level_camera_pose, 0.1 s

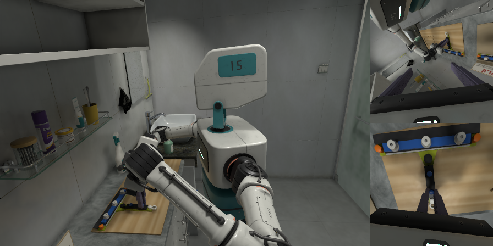R -258 721 910, 0 100 0, 39 0 92, 15. L -167 341 617, -28 48 83, -32 77 -55, 128. Base. Camera 765, -2 33 94, 100 7 0
R435680477500600500539500592015 L458585404472548583468577445128 B500500500

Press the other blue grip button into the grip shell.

R435685478500600500539500592008
